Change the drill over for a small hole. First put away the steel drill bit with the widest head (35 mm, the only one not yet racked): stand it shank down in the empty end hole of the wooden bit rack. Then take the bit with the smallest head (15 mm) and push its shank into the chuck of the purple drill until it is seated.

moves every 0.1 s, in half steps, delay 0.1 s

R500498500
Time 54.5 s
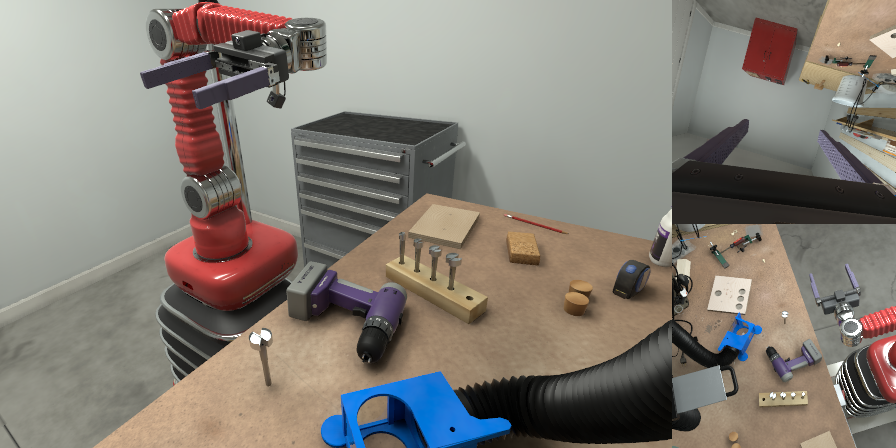C527 R440520397434514426575514436128

R500502500499498497500
R501506498498498495493
R502516494496494488500
R504530489495492479487
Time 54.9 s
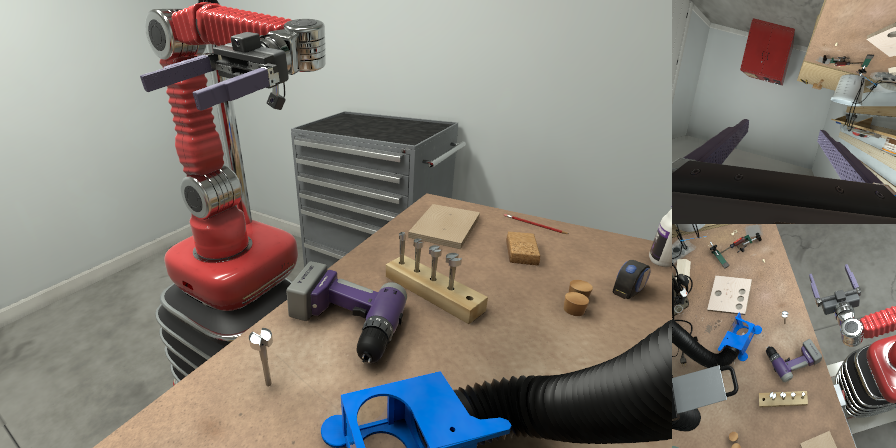C527 R440521396435515425576511436125

R503538486493490472500
R506544483495488468494
R506548483496488464500
R506548483497488463495
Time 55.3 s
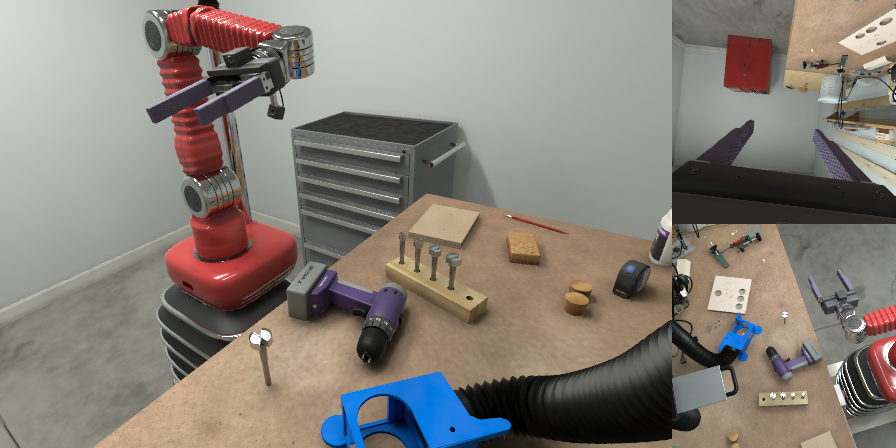C527 R442531393447526419581488443109

R506546485497490463500
R507546488499492461494
R507544486501494462500
R507544488504494461495
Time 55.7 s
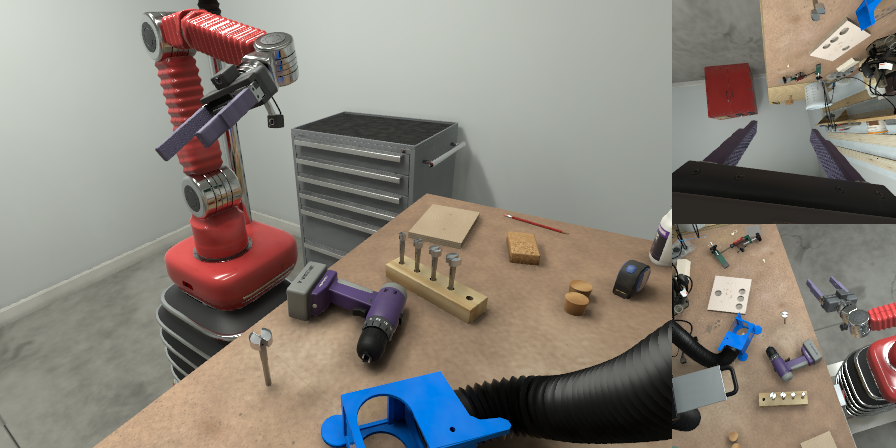C527 R443542389461537416578465448098

R507544488504496461500
R507544488506496462494
R507544488507498462500
R504540489507500462495
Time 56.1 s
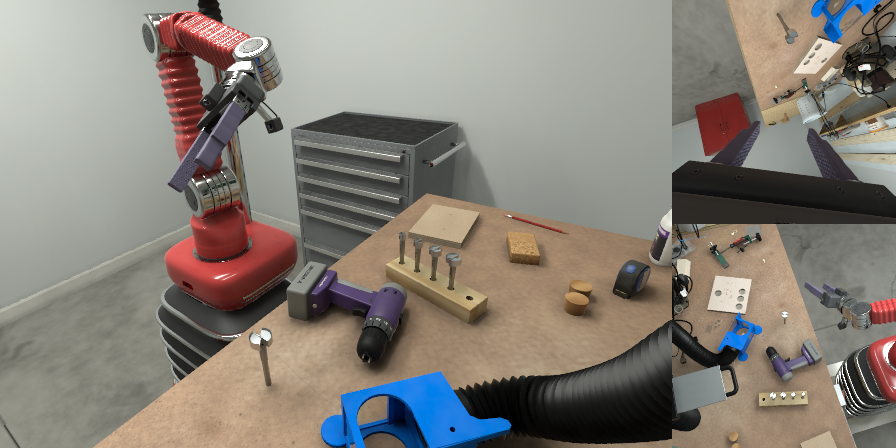C527 R444551387473547416568447449087

R506540489507500462500
R506538489509502463495
R506538489509504463500
R506538489511504464496
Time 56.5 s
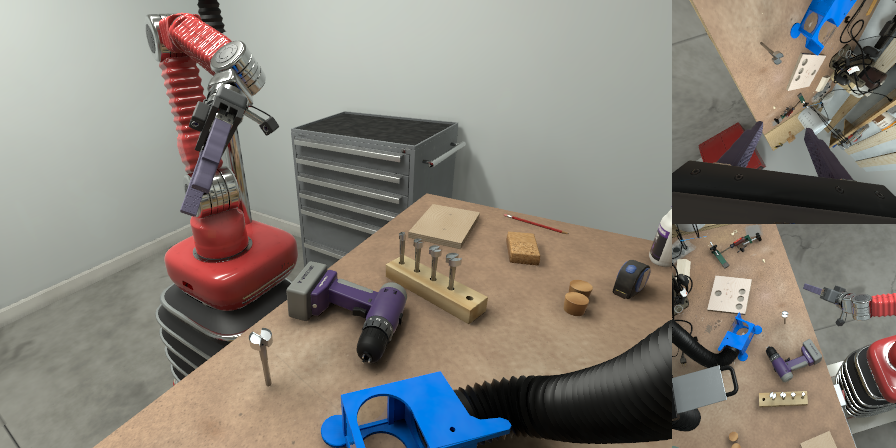C527 R445560384486558419550434444077

R505538491511504464500
R505536491513504464495
R505536491513504464500
R505536491513506464495
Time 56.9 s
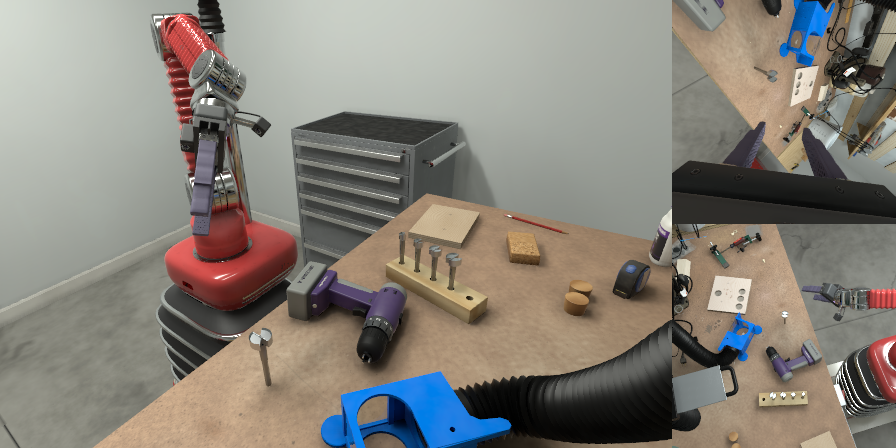C527 R447570382502567426526428436068

R505534491515508465500
R505534491517508466496
R505534491517508466500
R505534493516508468496
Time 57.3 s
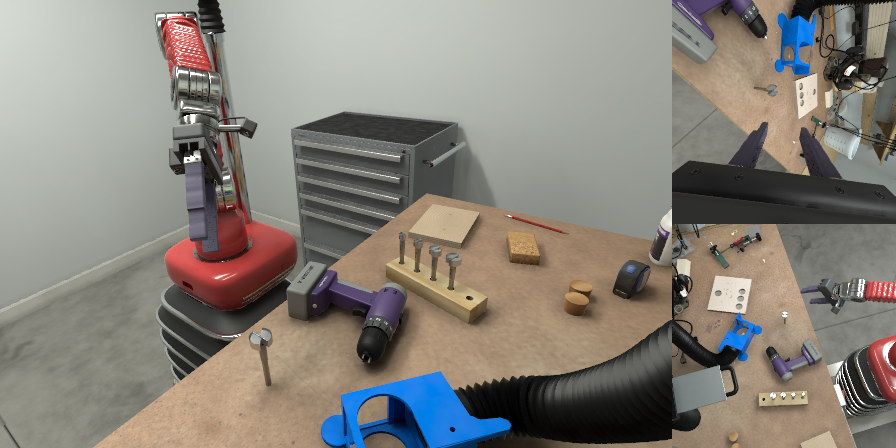C527 R448577381514572432505431428059

R505532493516510468500
R505532493517510466495
R505532493519510466500
R505532491520510469496
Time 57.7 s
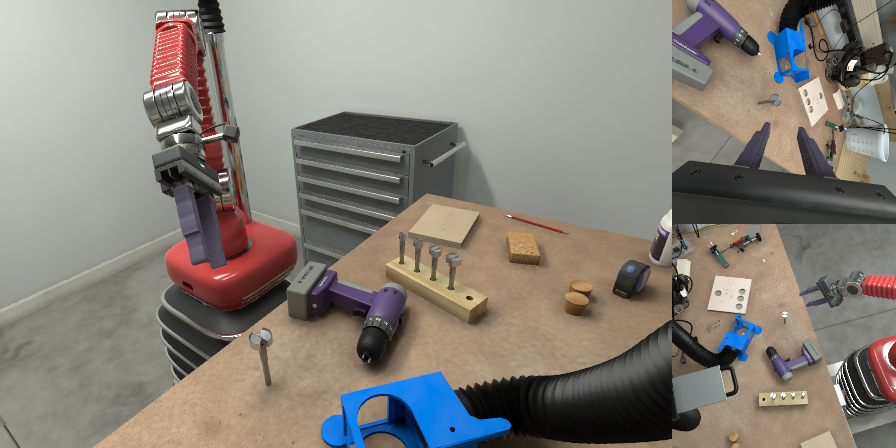C527 R449585379529574440481443420050

R507530492520510469500
R507530494520510469496
R505530493520510469500
R505530493520510469495
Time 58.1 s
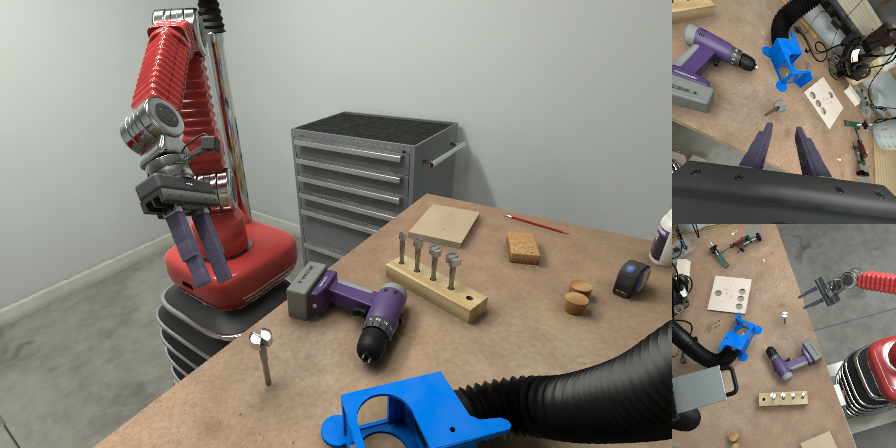C527 R450591377541575447465459416042

R505530493522510470500
R505530493522510470497
R507530492522508470500
R510530491520508473500
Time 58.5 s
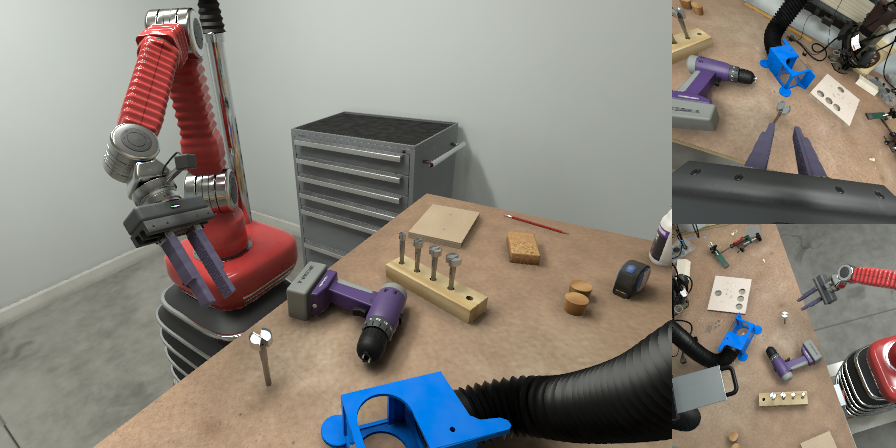C527 R451598376554571455452482414034

R515532488516508478500
R520532486513506483500
R520528486508502490500
R517520489
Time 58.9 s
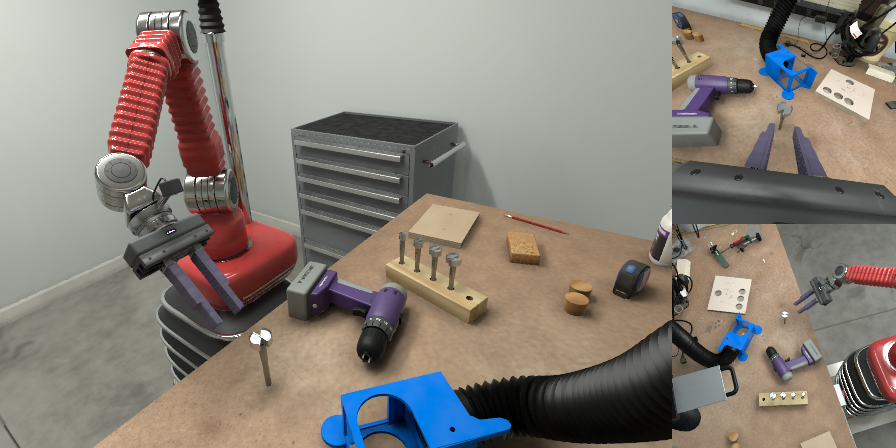C527 R455605373562567460446499416034

R511510493
R505502498
hold
hold
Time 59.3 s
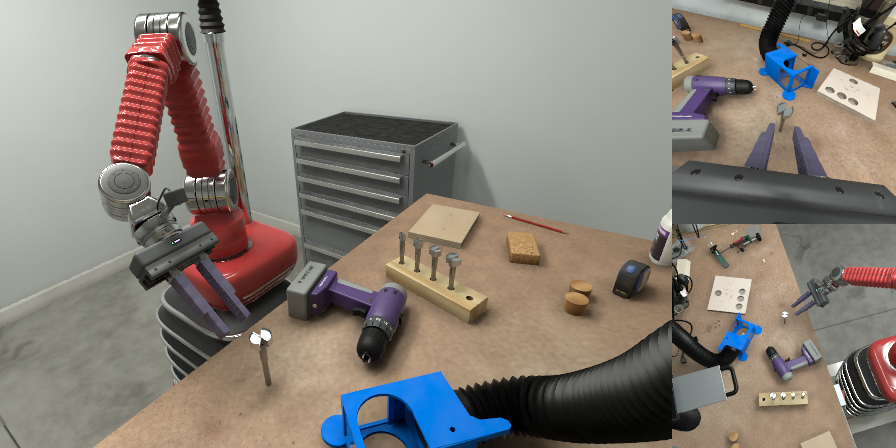C527 R457607372563567460446500416034

hold
hold
hold
R498496499
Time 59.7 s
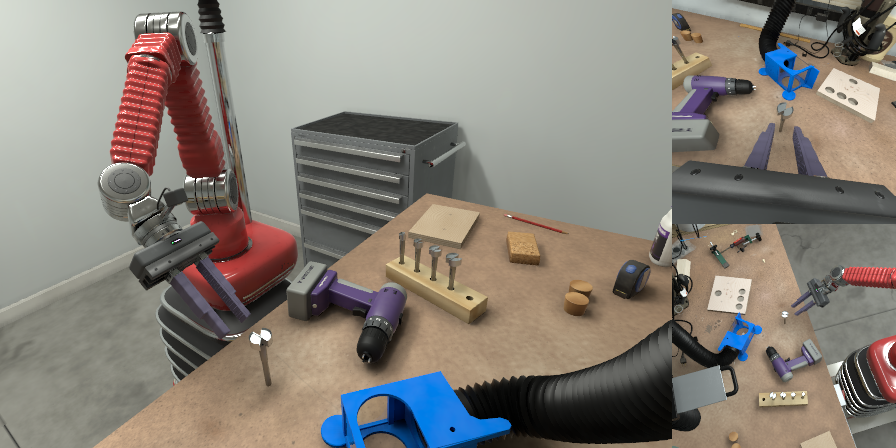C527 R457607372563567460446500416034

hold
R499496502
hold
hold
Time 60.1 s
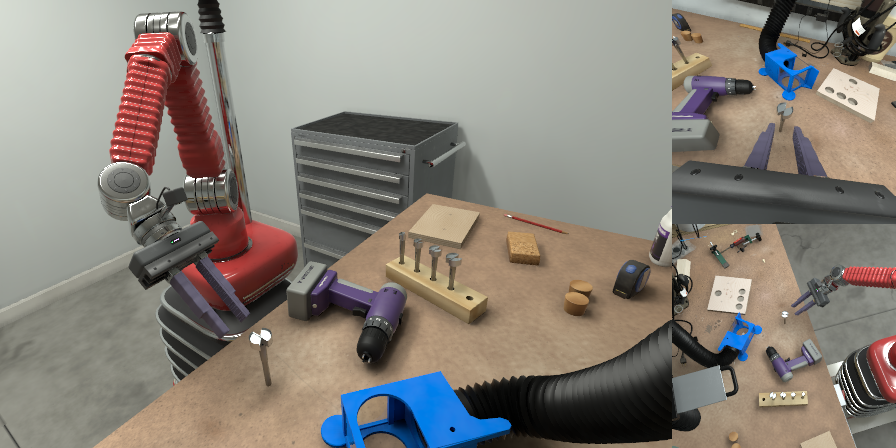C527 R457607372563567460446500416034

R506504496
R514514492
R526526488
R536536483
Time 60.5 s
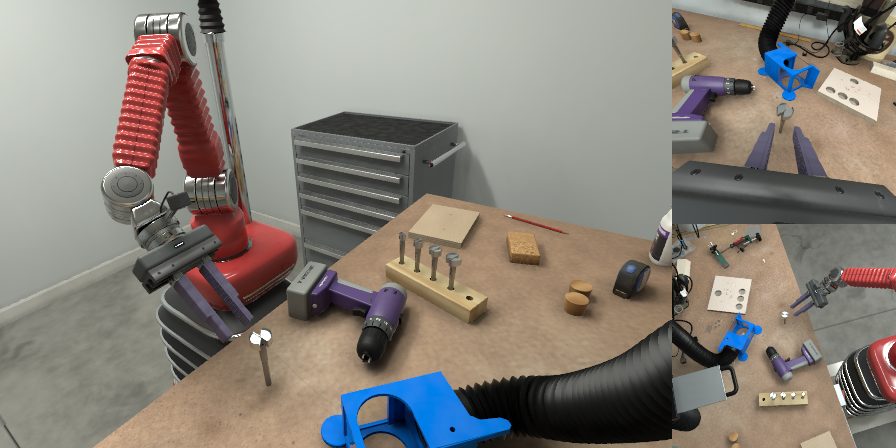C527 R459609371563567460446500416034

R539538480
R536536483
R529528485
R524522486
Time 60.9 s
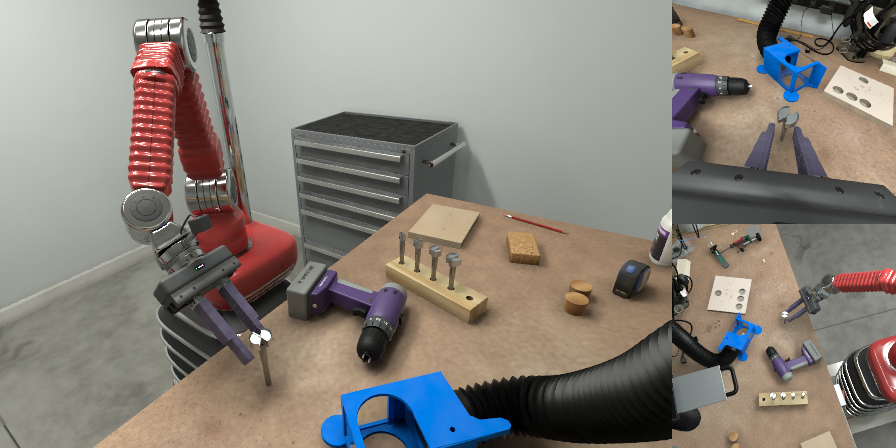C527 R466617367563567460446500416034

R519516488
R514512492
R508506496
hold
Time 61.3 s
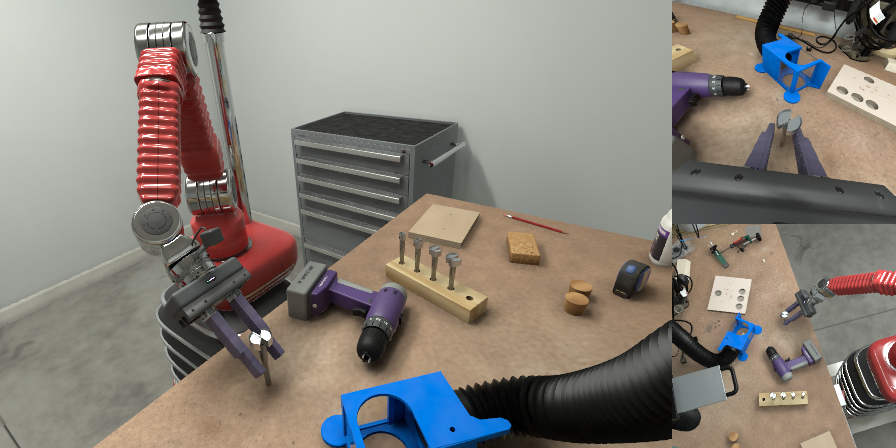C527 R470621365563567460446500416034

R500498500
hold
hold
R500498500500500500466
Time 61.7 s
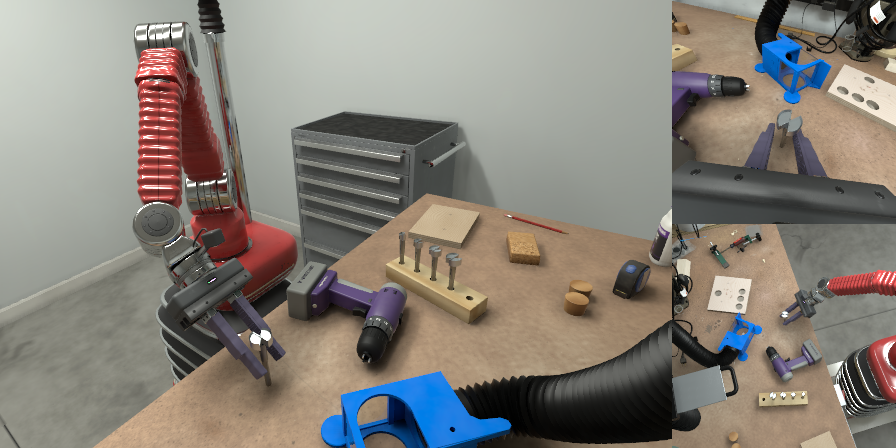C527 R470621365563567460446500416034

hold
hold
hold
hold
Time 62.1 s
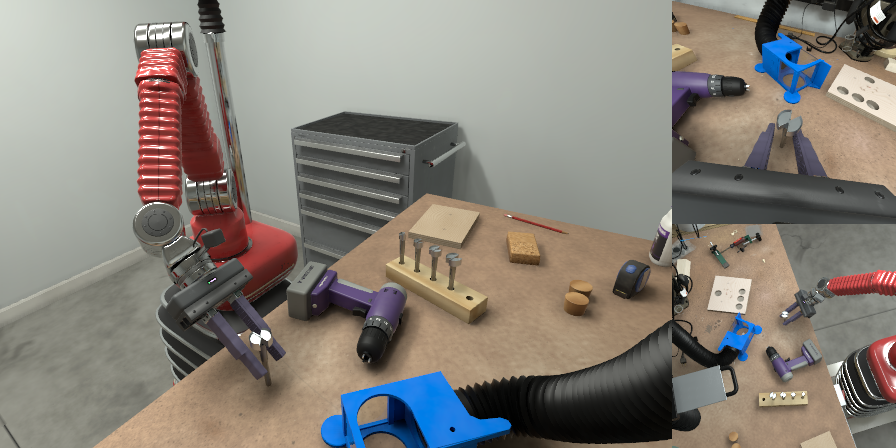C527 R470621365563567460446500416030

hold
hold
hold
R498492499
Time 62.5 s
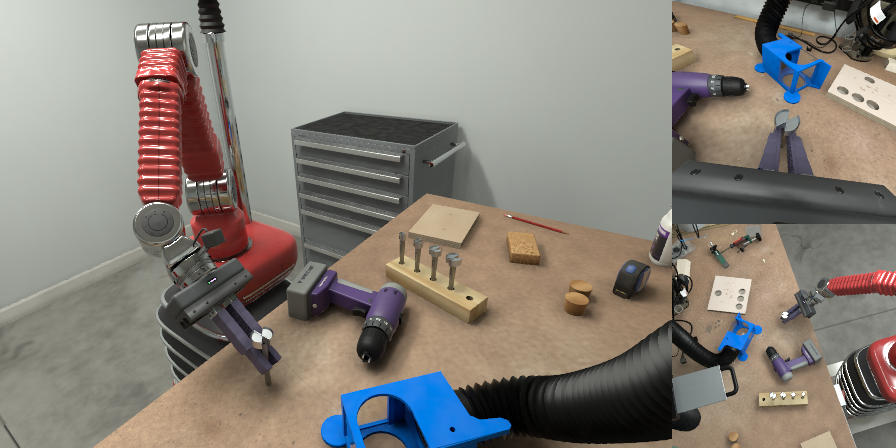C527 R470621365563567460446500416011

R498484499
R503472503
R509458505500498500500
R524448511500492500500
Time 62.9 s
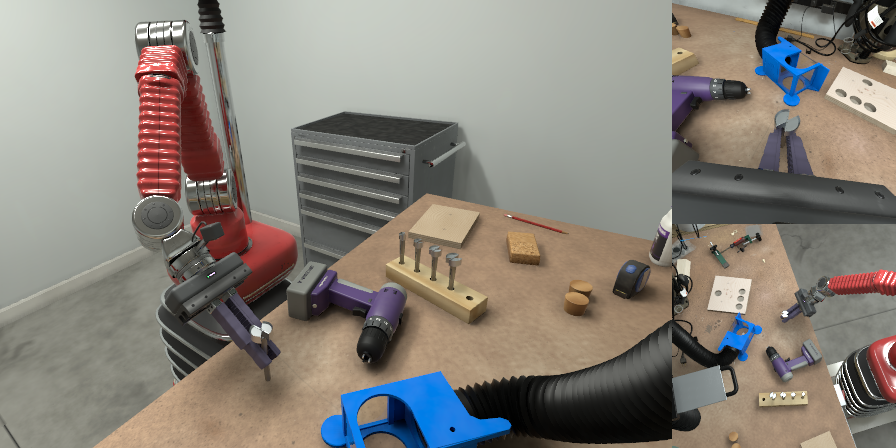C527 R471616365563567460447500415011

R542446520500486500500
R562452527500478500500
R582464539500472500500
R593472543501468498500
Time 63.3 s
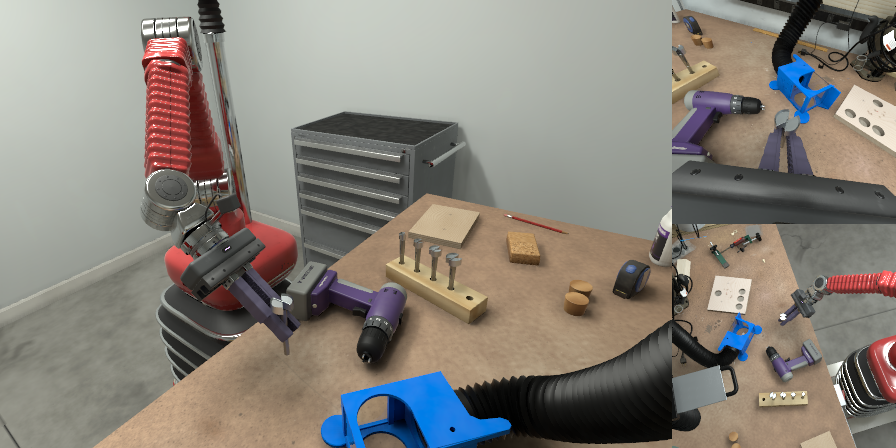C527 R481607369567568468457500410011

R597474544501466498500
R597478544503464499500
R596480546501464498500
R594484545501464498500
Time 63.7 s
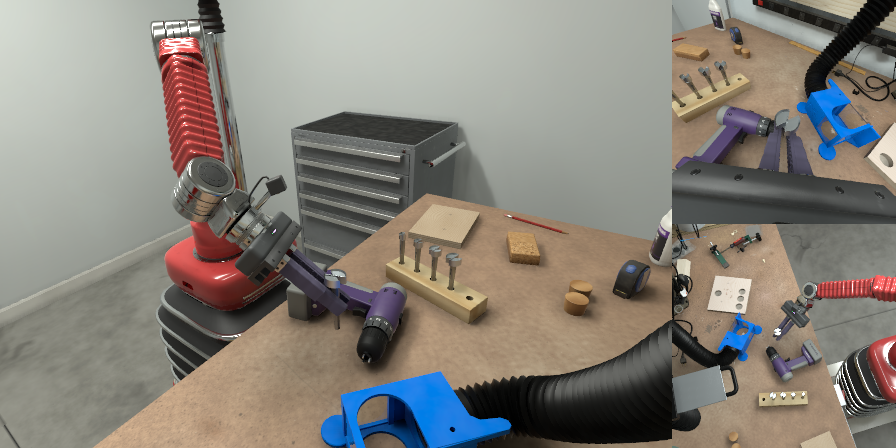C527 R502603378572568486481501402011

R594484545501466498500
R594488545500466500500
R596490546501464498500
R594494545501464498500
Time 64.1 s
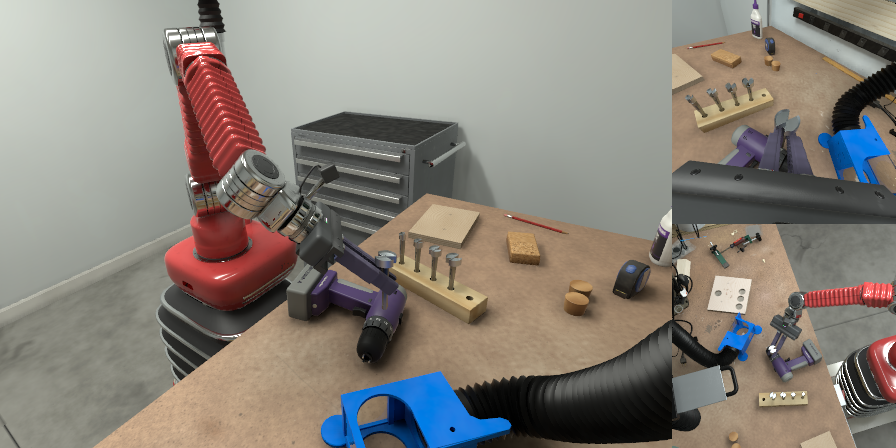C527 R523600388573568505507501400011

R592496545499466497500
R592498545499466497500
R592500545501466498500
R585502542501468498500
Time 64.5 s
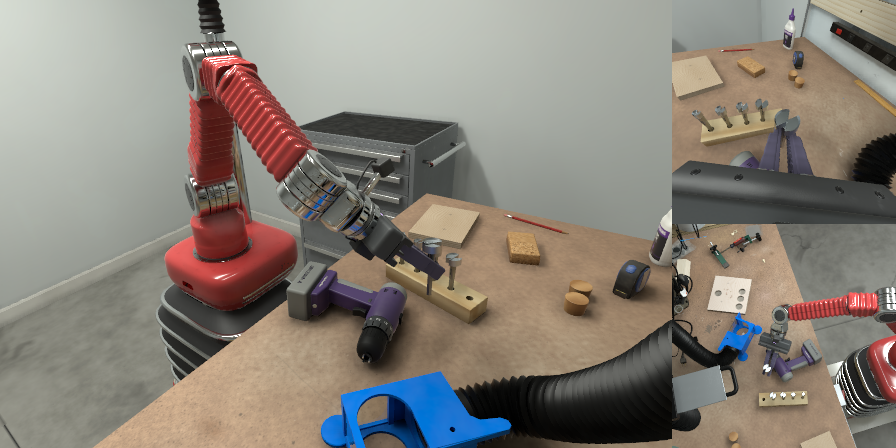C527 R543600397570567524533500405011

R574502536501472498500
R558502528501478498500
R537500520499486497500
R519498511499492497500
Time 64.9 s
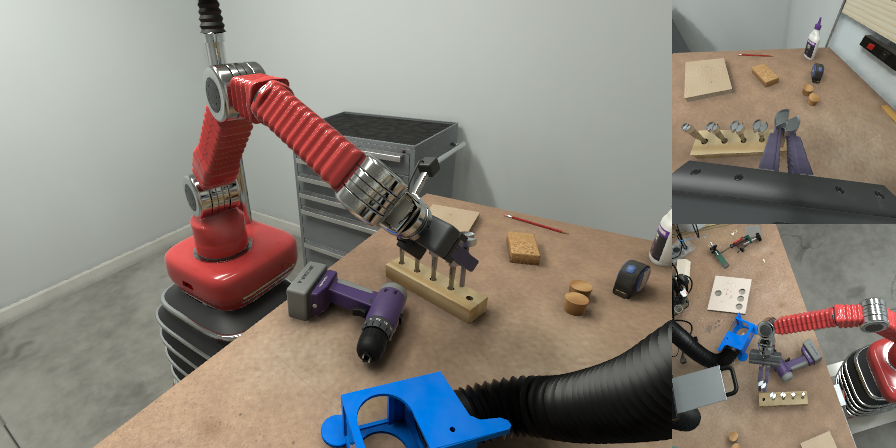C527 R558602404564567538551500414011

hold
hold
hold
hold
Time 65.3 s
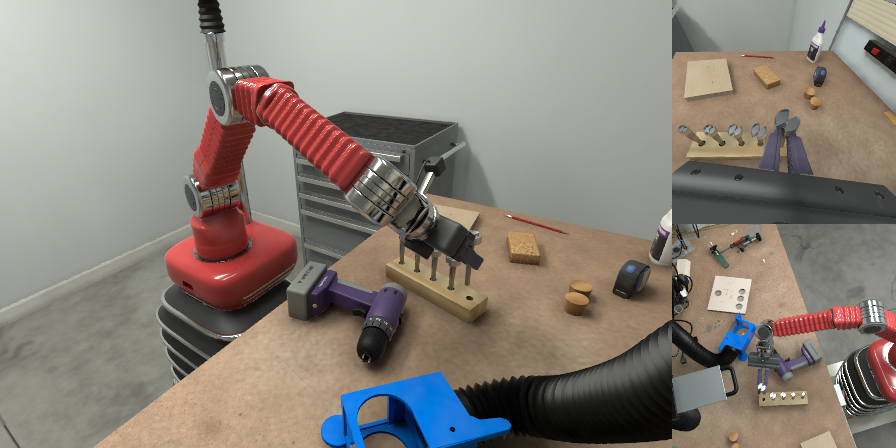C527 R559602404564567539552500415011

hold
R504504506
R509514510501500503500
R513526516
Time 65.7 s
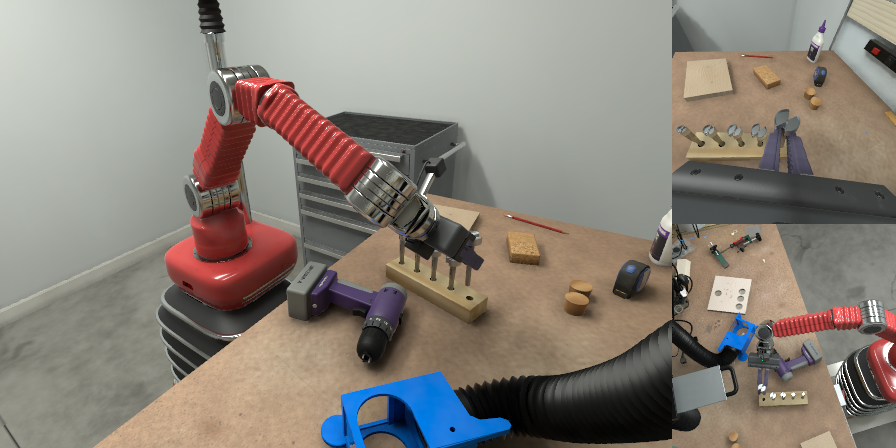C527 R560603405563567539552500415011

R513534516502500501500
R509536512502500501500
R502532505
R499532502
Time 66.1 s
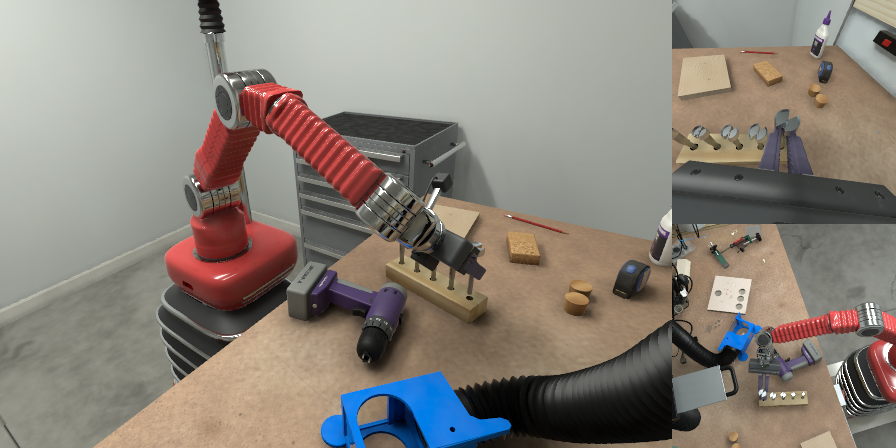C527 R562610408562567540552502415011

R500532500
R498534499
R497542501
R497536501
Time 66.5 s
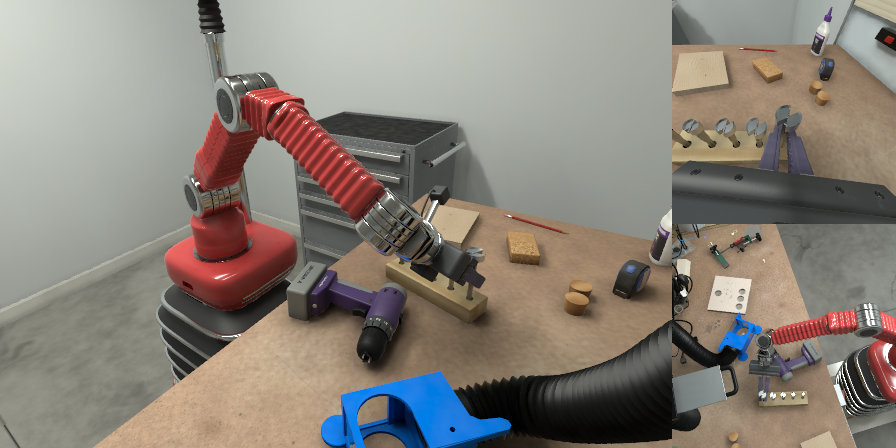C527 R562616408563566540552501415011

R499522502
hold
hold
hold
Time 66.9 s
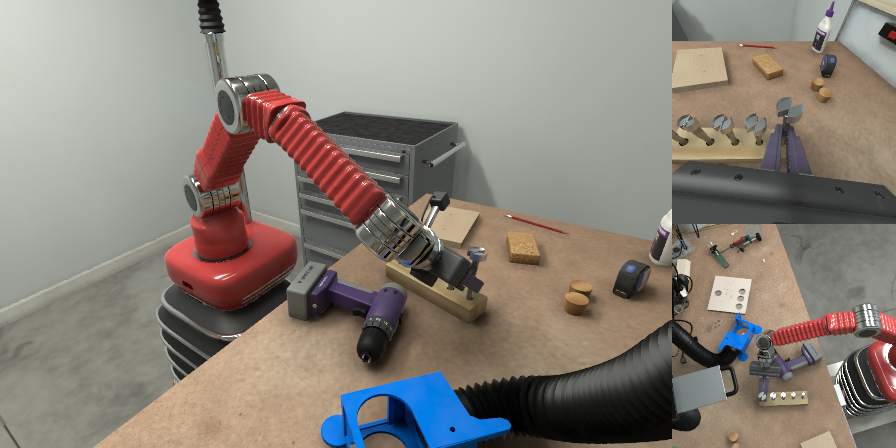C527 R562617408563566540552501415009

R498508499
R500500500
R500494500503500499500
R500490500505500493500
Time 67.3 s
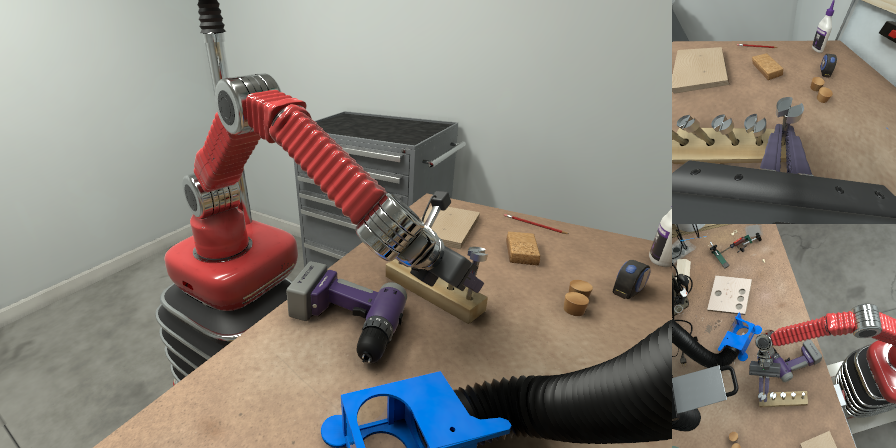C527 R562617408563566540552502415009

R497488501507500488500
R497492501507500488500
R498498499505500491500
R500504500504500495500
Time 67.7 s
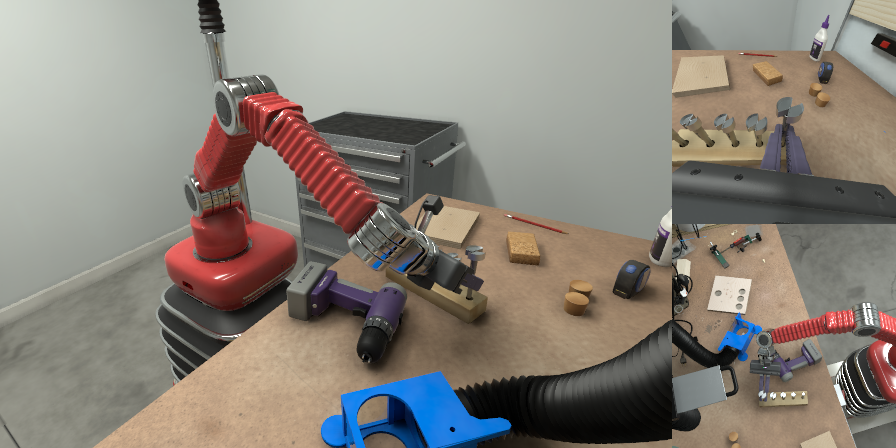C527 R562616408568560543552502415009

R499508502
R499506502
R500502500
hold
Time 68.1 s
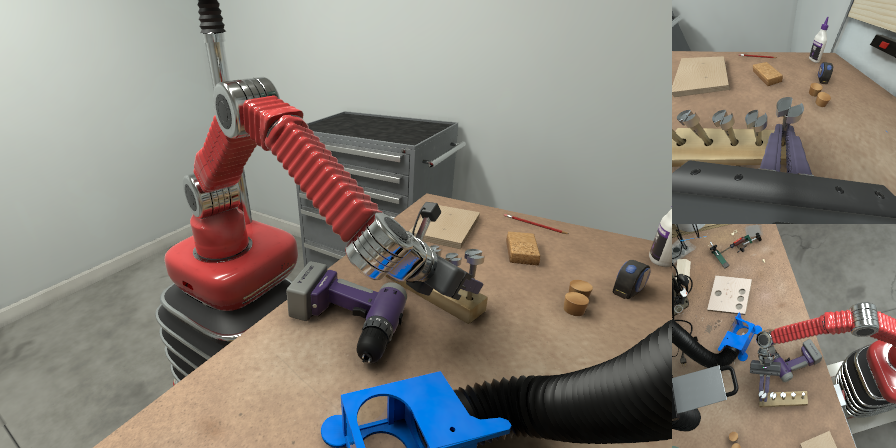C527 R562618408569559543552502415009

hold
hold
R497500501
R497502501
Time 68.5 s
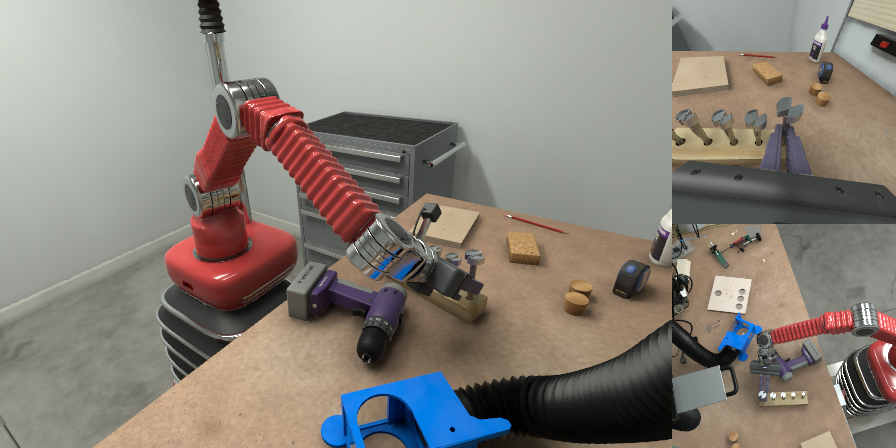C527 R562618408568559543552502415009

R498506499
R500508500
R499508502
R499504502500500500511
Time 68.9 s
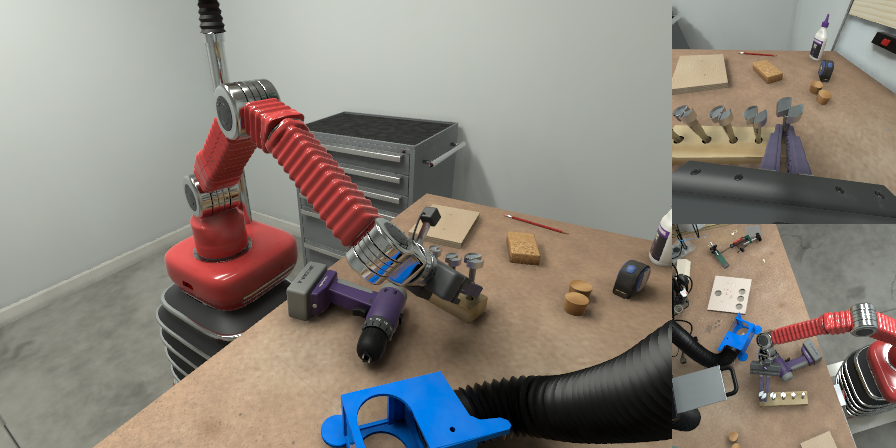C527 R562620408569559543552502415009

hold
hold
hold
hold
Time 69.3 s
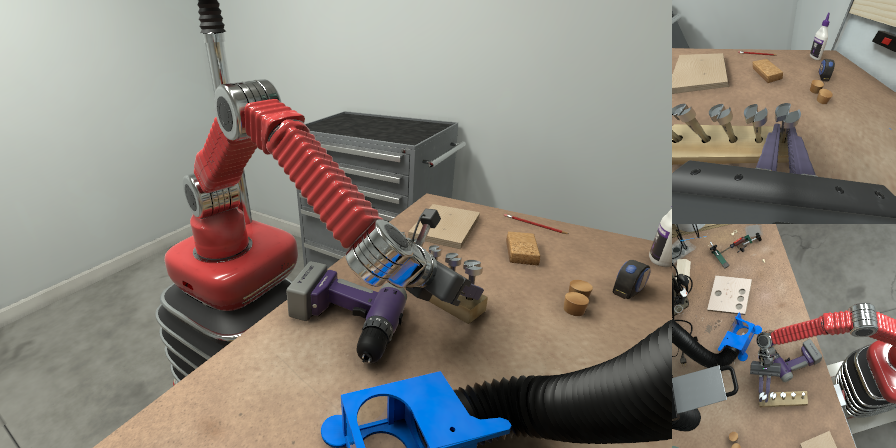C527 R562621408568559543552502415019

hold
hold
hold
hold
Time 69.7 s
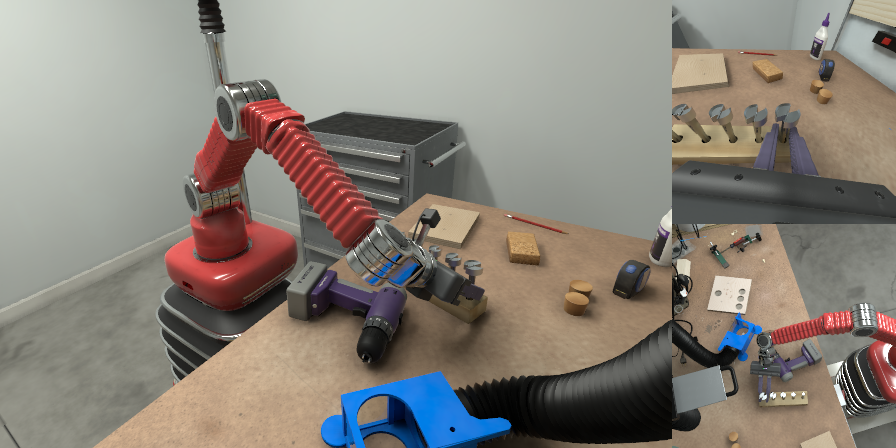C527 R562621408569559543552502415020

hold
R492494497
R484486492
R472474483
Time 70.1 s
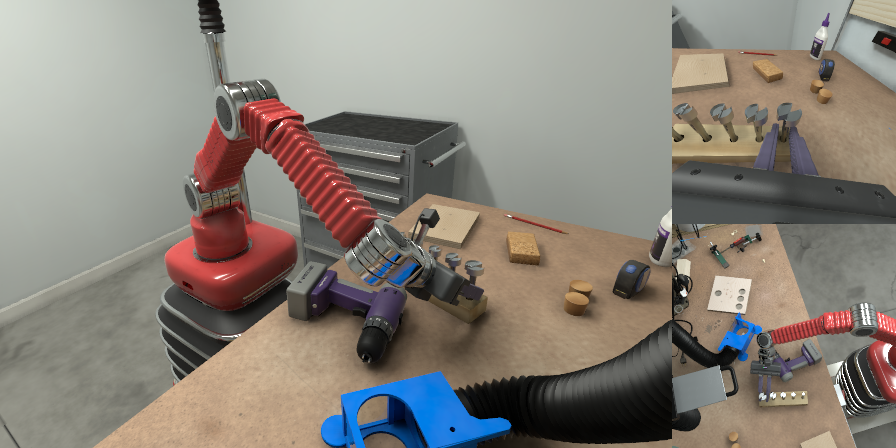C527 R561620407568559543552502415020

R461466477
R453460478500504500500
R447458489499506502503
R441462510499512504500
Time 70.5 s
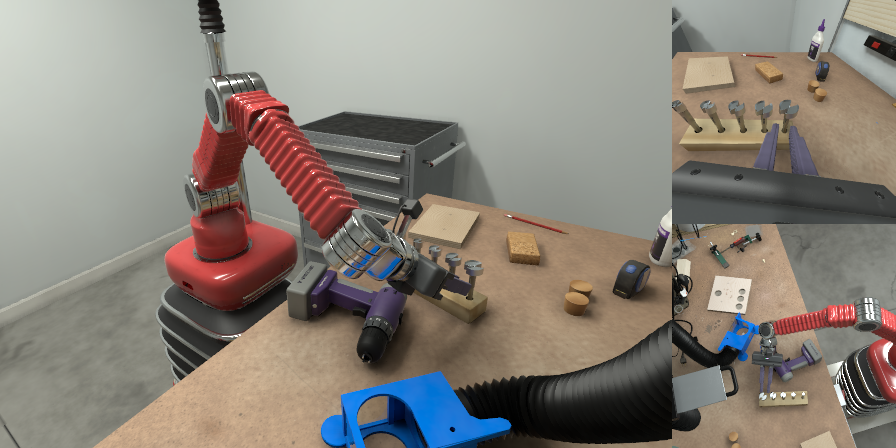C527 R553613403569559542550502414020

R440470531498516506500
R440474553498522506500
R442480566498524506504
R442482572497526508500
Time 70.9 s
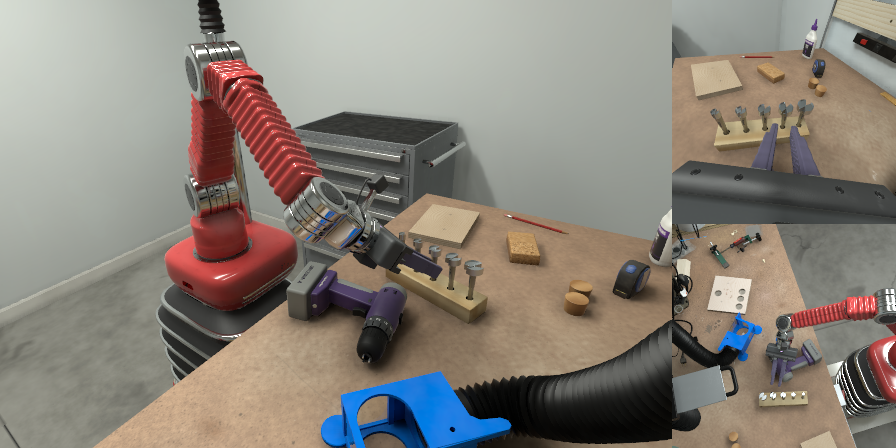C527 R540607411573561531538502407025

R440484572497526508500
R439482573498526506500
R442482572498526506500
R447486568498524506500
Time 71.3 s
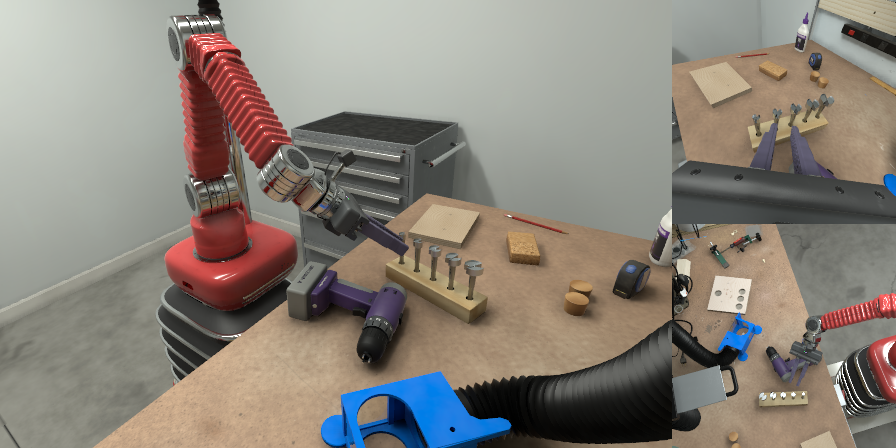C527 R528604427575565515518501402025

R457492559499522504503
R475500546499516502500
R490506533499510502500
R502508518499504502500
